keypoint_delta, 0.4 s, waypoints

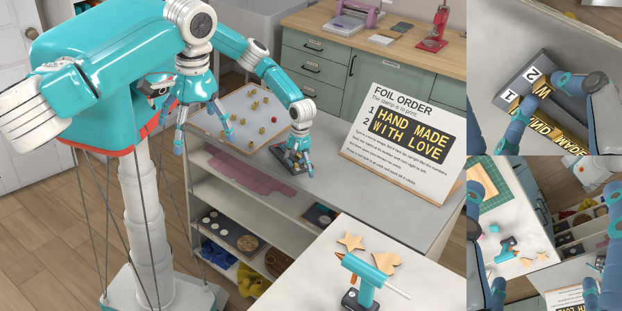R -69 466 696, 0 100 0, 37 0 93, 126, tips 0 -73 123, 72 0 123, 0 72 123, -72 0 123. L 228 951 1207, 0 100 -1, -90 -1 -45, 22, tips 0 18 123, 93 0 111, 0 -18 123, -91 0 113. Base. Camera 990, 0 61 79, 100 -1 0

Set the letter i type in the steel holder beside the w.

R500500500r500500500 L497473522500499493501499509t500502500i503500498m500498500r497500497 B500500500
